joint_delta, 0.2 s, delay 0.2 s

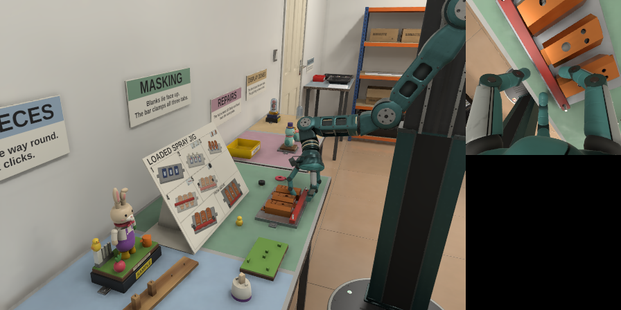R joints 86 20 60 46 -103 56, 215 -358 46, 23 1 -97, -78 -60 -19, 55, tips 0 -34 152, 33 19 153, -30 17 152. Torso joints 811. Base. Camera 1269 -59 601, -82 -46 -36, -49 87 0

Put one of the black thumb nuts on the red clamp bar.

R385430729481500727497t500500500i496498499m500500500
